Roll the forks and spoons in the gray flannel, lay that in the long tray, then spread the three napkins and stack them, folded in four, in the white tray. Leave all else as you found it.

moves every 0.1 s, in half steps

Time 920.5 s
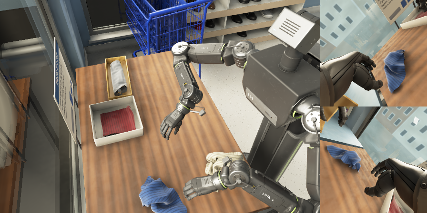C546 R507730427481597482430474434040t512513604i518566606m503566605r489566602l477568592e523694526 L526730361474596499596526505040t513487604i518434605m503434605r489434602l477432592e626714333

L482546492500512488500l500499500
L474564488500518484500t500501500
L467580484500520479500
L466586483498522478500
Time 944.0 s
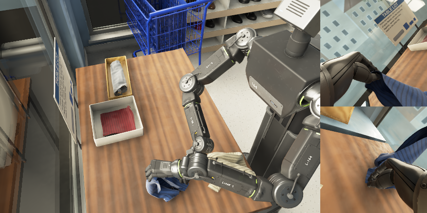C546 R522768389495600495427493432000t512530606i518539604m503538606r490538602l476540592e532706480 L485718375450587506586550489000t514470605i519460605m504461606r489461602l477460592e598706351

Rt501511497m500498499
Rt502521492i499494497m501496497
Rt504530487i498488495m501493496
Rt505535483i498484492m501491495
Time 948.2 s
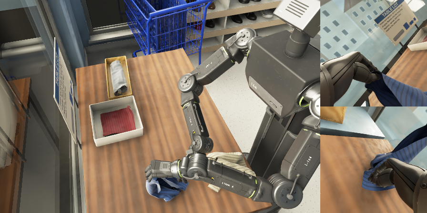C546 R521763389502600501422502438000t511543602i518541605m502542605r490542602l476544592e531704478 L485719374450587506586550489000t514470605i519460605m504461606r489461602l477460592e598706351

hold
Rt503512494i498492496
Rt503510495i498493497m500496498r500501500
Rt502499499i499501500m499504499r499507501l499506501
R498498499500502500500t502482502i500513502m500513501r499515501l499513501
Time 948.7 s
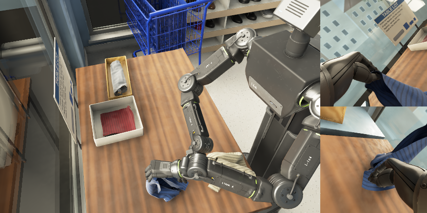C546 R521763389502600501422502438000t511542602i518541605m503543605r489544602l476545592e531704478 L485719374450587506586550489000t514470605i519460605m504461606r489461602l477460592e598706351

R496498498500504500500t502476503i501521501m499523502r500518500l500520500
R495498497500506500500t502474502i501521500m500518500r501512499
R495500497i500513499r501509499l501509499
R495500497500506500500i499506499r500506500l501505499
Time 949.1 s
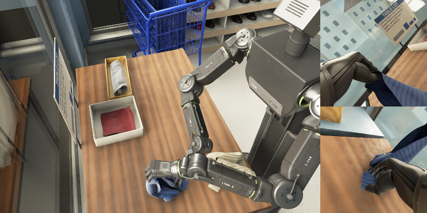C546 R520763388502600501420502440034t513517604i519563606m503564606r490561602l476564593e531704477 L485719374450587506586550489000t514470605i519460605m504461606r489461602l477460592e598706351

R495500497t500497500r500504500
R496498498500506500500
R496500498
R496504498501504503500
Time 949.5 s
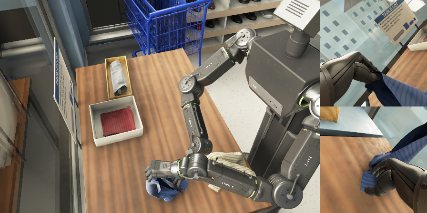C546 R519763387502600501419502442038t513514604i518565605m503564605r490565602l477567592e531704475 L485719374450587506586550489000t514470605i519460605m504461606r489461602l477460592e598706351

R498512499
R499518502500502500500
R500524500
R500524500
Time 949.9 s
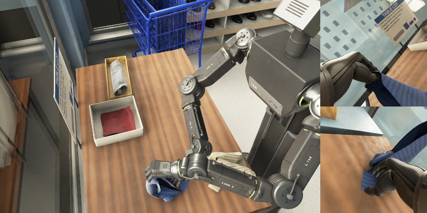C546 R518765387502600501418502443038t513514604i518565605m503564605r490565602l477567592e533705475 L485719374450587506586550489000t514470605i519460605m504461606r489461602l477460592e598706351

R502522501
R502516501
Re500498496
hold
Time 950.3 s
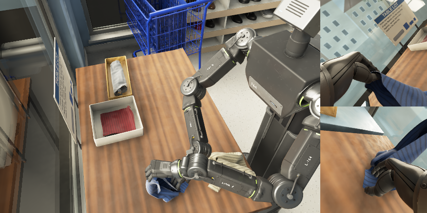C546 R518768387502600501418502443038t513514604i518564605m503564605r490565602l477567592e534706474 L485718374450587506586550489000t514470605i519460605m504461606r489461602l477460592e598706351

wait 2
Ri500500501
Rt500502500m501500501r500499500
Rt500506500i500496500m500496500r500495500l500496500
Rt500505500i500495500m500495500
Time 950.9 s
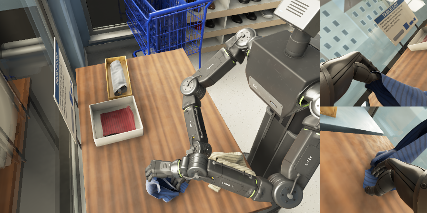C546 R518768387501600500418501443036t513515604i517564605m503564605r490565602l477567592e533705474 L485719375450587506586550489000t514470605i519460605m504461606r489461602l477460592e598706351

Rt500505500m500495500r500495500l500496500
Rt500504500m500495500r500495500l500495500
Rt500504500i500495500m500495500r500495500l500495500
Rt500504500m500495500r500495500l500495500
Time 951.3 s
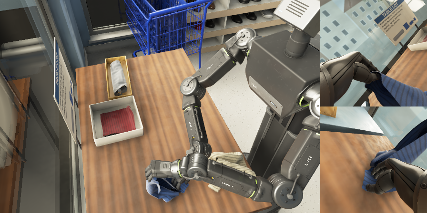C546 R518768386501600500418501443025t513521605i517561605m503557605r490557602l477560592e533705474 L485719374450587506586550489000t514470605i519460605m504461606r489461602l477460592e598706351

Rt500504500i500495500m500495500r500495500l500495500
Rt500504500i501495500m500495500r500495500l500495500
Rt500504500i501495500m500495500r500495500l500494500
Rt500504500i500495500m500495500r500495500l500494500
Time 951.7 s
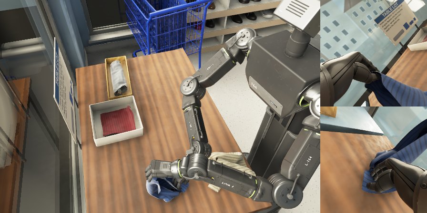C546 R518768386501600500418501443015t513526605i518557605m503551605r490551602l476554592e533705474 L485719374450587506586550489000t514470605i519460605m504461606r489461602l477460592e598706351

Rt500505500i500495500m500495500r500495500l500494500
Rt500505500i500494500m500495500r500495500l501494500
Rt500505500i500494500m500495500r500495500l501494500
Rt500505500i500494500m500494500r500495500l500494500
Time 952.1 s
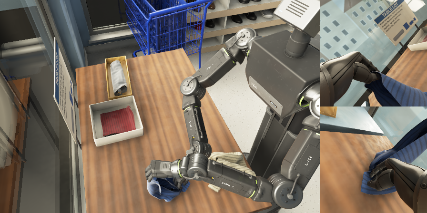C546 R518768386501600500418501443004t513532605i518552606m503545606r490545602l477546592e533705474 L485719374450587506586550489000t514470605i519460605m504461606r489461602l477460592e598706351

Rt500505500i500494500m500494500r500495500l500494500
Rt499505500i500494500m500495500r500495500
Rt499505500i500493500
Rt500506499i500493499m500498499
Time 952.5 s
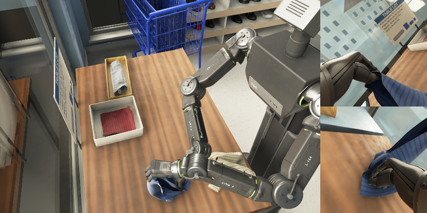C546 R518768386502600500418502443000t513535605i518546606m503539606r490539602l477541592e533705474 L485719374450587506586550489000t514470605i519460605m504461606r489461602l477460592e598706351

Ri500493498
Rt501512496m501497498
Rt502522491i499490496m501494497
Rt504532484i498485493m501491495
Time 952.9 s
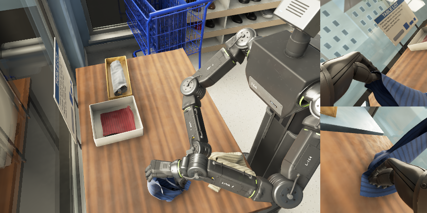C546 R518768386502600501418502443000t513540604i519542605m504538605r490538602l477540592e533705474 L485719374450587506586550489000t514470605i519460605m504461606r489461602l477460592e598706351

Rt504530483i498484492
Rt505528484
Rt505526485
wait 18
R502502505t505522488i499487494m500494496r500502500l499501500
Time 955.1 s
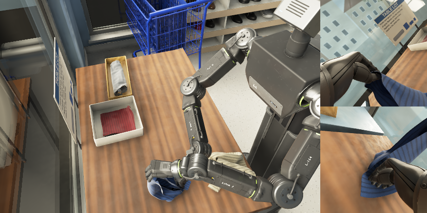C546 R518768386502600501418502443000t512544603i517542605m504538605r490538602l477540592e533705474 L485719374450587506586550489000t514470605i519460605m504461606r489461602l477460592e598706351

R503500506501500503500t502503498i500500499m499507501r499507501l497509501
R503494506t501479502i500515501m499520501r499522502l498522501
R505490507498500504500t502467502i500521500m501526500r500523500l500523500
R504486505t502469502i501523499m500520501r500520499l502517499
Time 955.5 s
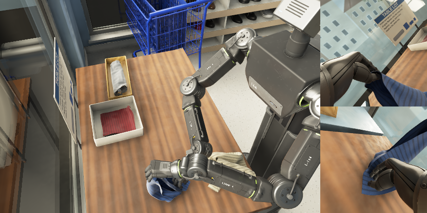C546 R519767387500600500418501443022t512524605i518558606m502559606r489559603l475562593e533705474 L485719374450587506586550489000t514470605i519460605m504461606r489461602l477460592e598706351

R506484506498500504500t501481500i500514499m501512499r501510498l501508499
R507482504498500504500i500506500r500505499l502505499
R506484506498500504500
R504486505i500499500r500501500
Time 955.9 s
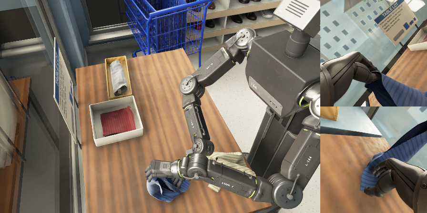C546 R520765388499600499418498443042t513512604i518567605m503566605r489567602l477568592e532705476 L485719374450587506586550489000t514470605i519460605m504461606r489461602l477460592e598706351

R503490504499500502500i500499500l500501500
R503492504
hold
hold
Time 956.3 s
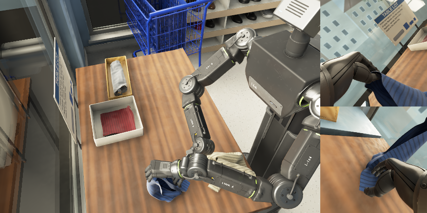C546 R520764388498600499418498443042t513512604i518567605m503567605r489567602l477569592e532705476 L485719374450587506586550489000t514470605i519460605m504461606r489461602l477460592e598706351

hold
R502500501
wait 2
R501500498
R501504498
R500508496
R499510493
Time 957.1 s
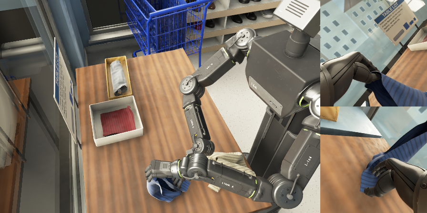C546 R520765387498600499418498443042t513512604i518567605m503567605r489567602l477569592e533705476 L485719374450587506586550489000t514470605i519460605m504461606r489461602l477460592e598706351

R499512493
R499514493
R502514496
R501514498
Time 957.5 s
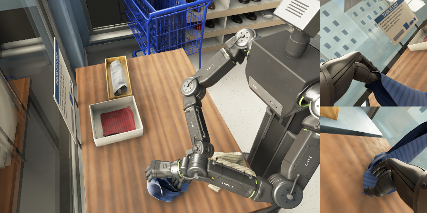C546 R519767386498600499418498443042t513512604i518567605m503567605r489567602l477569592e534706474 L485719374450587506586550489000t514470605i519460605m504461606r489461602l477460592e598706351

R501512503
R501510503
hold
hold
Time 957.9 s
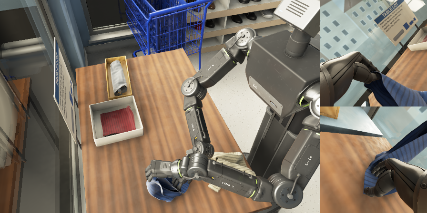C546 R519768386498600499418498443042t513512604i518567605m503567605r489567602l477569592e534706474 L486718374450587506586550489000t514470605i519460605m504461606r489461602l477460592e598706351

hold
hold
Rt500503500i500497500m500498500r500497500l500498500
Rt500505500i500495500m500496500r500495500l500496500
Rm500496500l500496500
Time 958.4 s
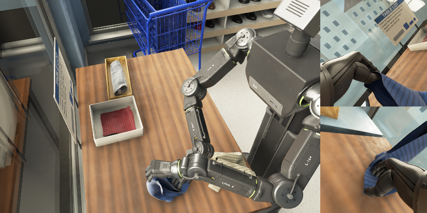C546 R519768386498600499418498443041t513512604i518566605m503565605r489564602l477567592e534706474 L485719374450587506586550489000t514470605i519460605m504460606r489461602l477460592e598706351

Ri500495500m500496500r500495500l500496500
Rt500505500i500495500m500496500r500495500l500496500
Ri500495500m500496500r500495500l500495500
Ri500495500m500496500r500495500l500495500
